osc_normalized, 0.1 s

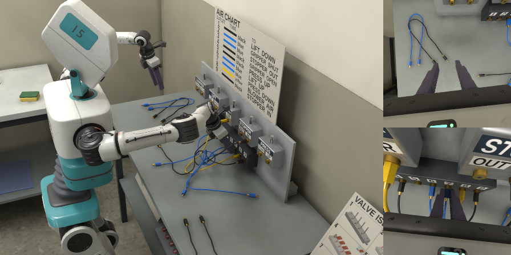R 656 -85 928, 50 1 -87, 0 -100 -1, 14. L 479 351 1079, 27 4 -96, 14 -99 0, 45. Base. Camera -124 -1472 2010, 34 78 -52, 92 -39 1

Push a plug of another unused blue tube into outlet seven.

[-0.002, 0.002, -0.003, 0.001, 0.004, 0.001, 0.60, 0.000, 0.000, 0.000, 0.000, 0.000, 0.000, 0.29, 0.000, 0.000, 0.000]
